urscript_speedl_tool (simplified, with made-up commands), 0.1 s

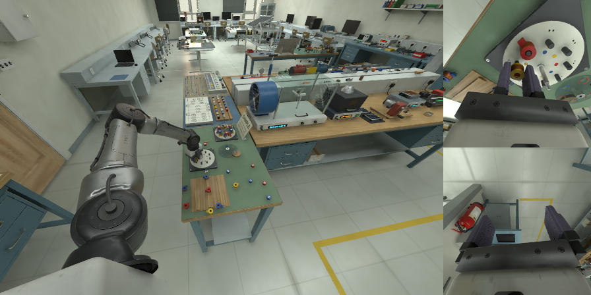R 373 272 -489, 0 100 0, -36 0 93, 94. L -161 696 608, 1 100 0, 63 -1 77, 24. Base. Head 69 45. Camera 751, 0 70 71, 100 0 0

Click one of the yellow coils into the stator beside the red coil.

right: speedl(in_tool([0.000, 0.000, 0.000, 0.00, 0.00, 0.00]), a=5)
right: rq_move(0)
left: speedl(in_tool([0.002, 0.001, 0.045, 0.00, 0.00, 0.00]), a=5)
left: rq_move(254)
set_base([0.000, 0.000, 0.00])
set_head([0.00, 0.00])
